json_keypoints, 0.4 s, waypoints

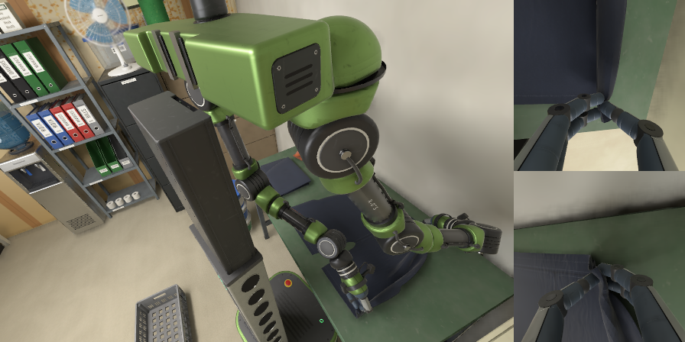R 579 -323 41, 29 28 -92, -14 -93 -33, 1, tips 0 -7 143, 12 6 147, -12 16 144. L 141 -312 65, 2 -28 -96, -21 -94 27, 0, tips 0 10 143, 12 -2 145, -12 -4 144. Base. Camera -188 -452 935, 36 69 -63, 79 -58 -18
{"right": {"points": [544.3, -356.6, 151.1, 580.6, -313.1, 44.8, 577.6, -332.8, 37.8], "thumb": [0.0, -7.3, 143.3], "index": [11.5, 6.2, 146.9], "middle": [-11.5, 15.7, 143.5]}, "left": {"points": [138.4, -278.0, 180.5, 138.8, -321.1, 68.1, 143.1, -302.3, 62.7], "thumb": [0.0, 9.6, 143.0], "index": [11.5, -2.1, 145.0], "middle": [-11.5, -3.9, 143.8]}, "base": [0.0, 0.0, 0.000]}

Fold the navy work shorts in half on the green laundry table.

{"right": {"points": [537.1, -350.6, 161.5, 584.2, -294.0, 66.2, 582.2, -311.6, 56.9], "thumb": [0.0, 14.9, 130.3], "index": [11.5, -16.2, 135.0], "middle": [-11.5, 5.6, 139.5]}, "left": {"points": [149.6, -221.6, 210.0, 148.0, -283.4, 106.7, 152.1, -265.8, 98.0], "thumb": [0.0, -10.7, 131.9], "index": [11.5, 15.0, 135.2], "middle": [-11.5, 8.9, 137.3]}, "base": [-0.1, 0.0, 0.000]}
